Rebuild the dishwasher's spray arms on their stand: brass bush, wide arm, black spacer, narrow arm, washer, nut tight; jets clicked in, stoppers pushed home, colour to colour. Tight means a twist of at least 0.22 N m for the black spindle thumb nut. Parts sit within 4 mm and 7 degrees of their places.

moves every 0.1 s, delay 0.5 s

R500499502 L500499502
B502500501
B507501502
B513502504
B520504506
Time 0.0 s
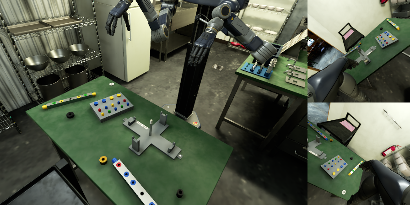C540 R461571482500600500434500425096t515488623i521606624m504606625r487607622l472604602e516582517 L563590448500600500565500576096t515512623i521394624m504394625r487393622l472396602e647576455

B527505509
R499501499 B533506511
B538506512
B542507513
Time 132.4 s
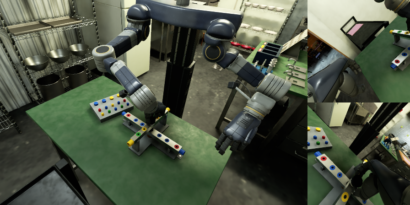C540 R508635382500600500558500582033t514522624i524569625m507571625r490540566l479539559e448581419 L572615335499600500575500566037t515479625i523428625m506427625r490460566l479461560e638598402

R499499501500546500500r500500497l500500498
R499499501500543499500e481488520
R499499501500539500500m500489496r500501498l500501498
R499499502500537500500e493489507
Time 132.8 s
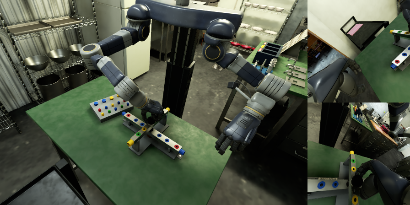C540 R508635382499600500594501533031t514523624i524568625m506570625r490540562l479539556e436584429 L571615335499600500575500566037t515479625i523428625m506427625r490460566l479461560e638598402

R499499502500537500500e500517506
R499499502500537500500t504521495i498488497r499501499l500501499e507537504
R499499502500534501500
R499499501500528501500
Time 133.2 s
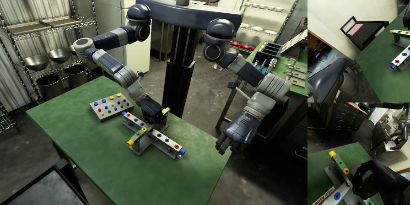C540 R508635382500600500594500465031t514524624i524568625m506570625r490540559l479539553e425581440 L572615335499600500575500566037t515479625i523428625m506427625r490460566l479461560e638598402

R499499501500516501500i498487496r500501499l500501499
R499499502500506501500
hold
hold
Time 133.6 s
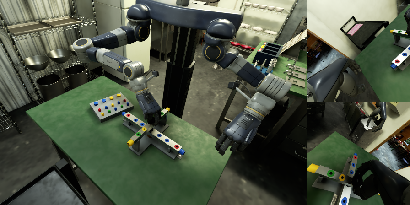C540 R508635382501600500555500417031t514524624i524569625m506570625r490541557l478541552e425588442 L572615335499600500575500566037t515479625i523428625m506427625r490460566l479461560e638598402

R499499502500499500500t502516496i498490498m500491497r500501500
R499499502500497500500t501505499i499497499m500497499
R499499502500495500500t500499500i500501500m500501500r500499500
R499499502500492500500t500498500i500502500m500502500r500499500
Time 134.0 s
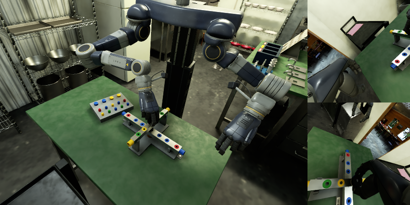C540 R508635382500600500537500407031t515524624i525569625m506570625r490542556l478542551e427590441 L572615335499600500575500566037t515479625i523428625m506427625r490460566l479461560e638598402

R499500502500482500500t499497500i500503500m500503500
R500500502500471500500t499496500i500503500m500504500
R499500501500465500500t500496500i500503500r500500503l501498502e495486501
R499499500500463500500t500498500m500501500r500499503l501498505
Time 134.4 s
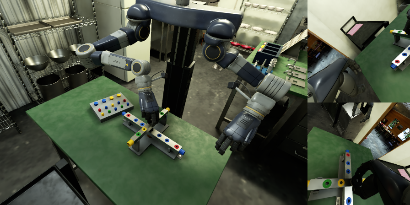C540 R508635382500600500540500408032t515523624i524570625m506571626r490543556l478542550e426590441 L571615335499600500575500566037t515479625i523428625m506427625r490460566l479461559e638598402

R499499500499461500500i499501500r500499507l500499504
R500499502500459500500l500499505
R500500502500457500500r500500504
R501500502500453499500r500500502l501499504e523504475
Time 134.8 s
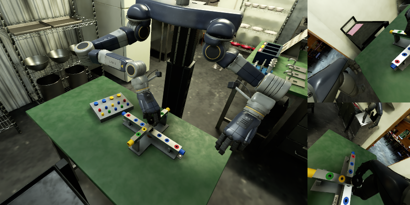C540 R508636382500600500562501422039t515520624i525573626m506575626r490542556l478542550e424588443 L572615335499600500575500566037t515479625i523428625m506427625r490460566l479461559e638598402

R500500502500451499500r500500502l500500502
R500499501499451500500e533491467
R500499501499450500500l500500501e536482466
R500500502500450500500
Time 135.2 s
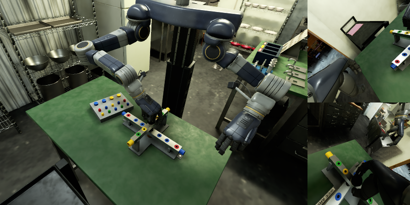C540 R507635382499600500595501470042t515518624i524575626m506576626r490540563l478540556e426587440 L571615335499600500575500566037t515479625i523428625m506427625r490460566l479461560e638598402

R500499501500452500500e542486473
R499499501500457501500
R499499502499464501500
R499500502499474500500
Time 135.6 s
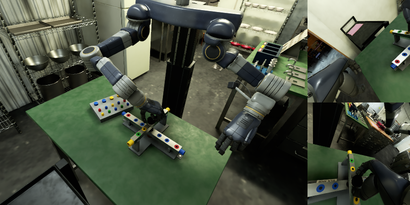C540 R508635382500600500587500550042t515518624i524575626m506576626r490541565l478539559e442584424 L572615335499600500575500566037t515479625i523428625m506427625r490460566l479461560e638598402

R499500501500484500500
R499500501500493500500
hold
hold
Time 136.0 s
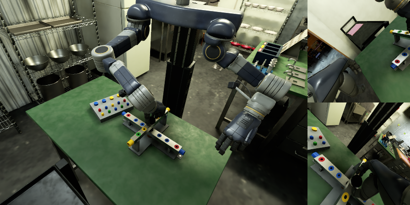C540 R508635381500600500541500591042t515518624i524575626m506576626r490541566l478539560e455580416 L572615335499600500575500566037t515479625i523428625m506427625r490460566l479461560e638598402

R499499502500501500500t500505500i500494500m500494500
R500499502500503500500e499497500
R500500502500504500500t500505500i500494500m500494500
R499500502500506500500t500499500i500494500m500494500
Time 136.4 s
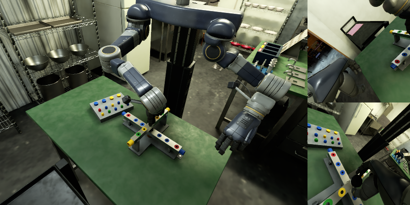C540 R508635381501600500514500599042t515518624i524575626m506576626r490541566l478539560e461579413 L571615335499600500575500566037t515479625i523428625m506427625r490460566l479461560e638598402

R499499502500514500500t501504499i500497499m500497499
R499500501500523500500t502514497i499494498m500494497r500500498l501501498
R499500500499534500500t503523494i498491497m499491496r500500497e474507512
R499500501499542500500t503524494i498489497m499489496l501500497
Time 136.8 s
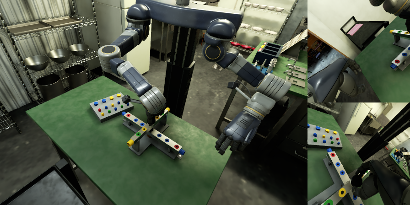C540 R508635382500600500518500598034t515521625i524570626m506571626r490541566l478539560e460578413 L572615335499600500575500566037t515479625i523428625m506427625r490460566l479461560e638598402

R499499502500546500500i498488497r500500497l500500497e462511524
R499499502500547499500r500500497
R500499501500547499500r500500497l500500498e464506529
R500499501500547500500m500488496r500500497l501501498
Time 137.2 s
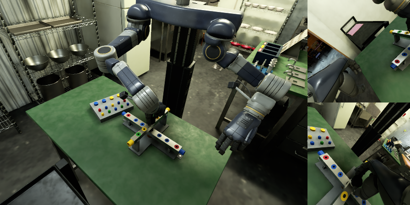C540 R508636382500600500543500590032t514522624i524569625m507569625r490541565l479539559e456580415 L572615335499600500575500566037t515479625i523428625m506427625r490460566l479461560e638598402

R499499501499547500500
R499499501499546500500r500501497l500501498e475494526
R499499501500542500500
R499499502500539500500
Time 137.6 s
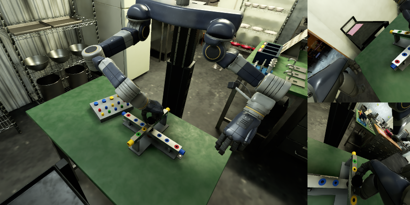C540 R508636382500600500595500533031t514523624i524569625m506569625r490540560l479540555e436585429 L571615335499600500575500566037t515479625i523428625m506427625r490460566l479461560e638598402

R499499502499538500500r499501499l500501498e493495509
R499499502499538500500e500520508
R499499502500538500500e509538504
R499499502500534500500
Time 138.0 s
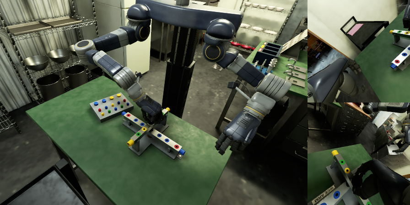C540 R508636382500600500594501465031t514524624i524569625m506569625r490541557l479541553e425583440 L572615335499600500575500566037t515479625i523428625m506427625r490460566l479461560e638598402

R499499502500527501500
R499499502500515501500
hold
hold
